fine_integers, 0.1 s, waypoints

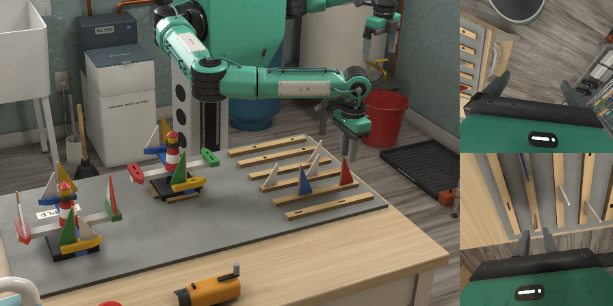R 703 -110 958, -1 0 -100, -97 24 1, 28. L 471 263 1094, 0 1 -100, 0 100 1, 110. Base. Camera 1748 -1349 1833, -68 55 -48, 62 78 1
70324,-10988,95794,19296,-24681,-40,2819,47082,26280,109388,3,-31382,-83,11000,0,0,0

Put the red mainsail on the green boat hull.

70267,-11179,94315,19357,-24719,34,2818,47055,26185,109449,2,-31419,-21,11000,-8,-9,-5
